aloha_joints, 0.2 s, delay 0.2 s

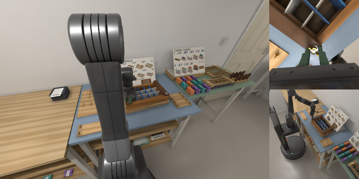R joints 7 20 103 0 57 34, 426 -113 975, 0 0 -100, -67 -75 0, 23. Torso joints 437. Base. Camera -86 -23 1490, 76 -20 -62, -26 -97 0
[0.130, 0.356, 1.793, 0.006, 0.992, 0.595, 0.21, 0.437, 0.000, 0.000, 0.000]

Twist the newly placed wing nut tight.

[0.130, 0.356, 1.794, 0.006, 0.991, 1.027, 0.25, 0.437, 0.000, 0.000, 0.000]
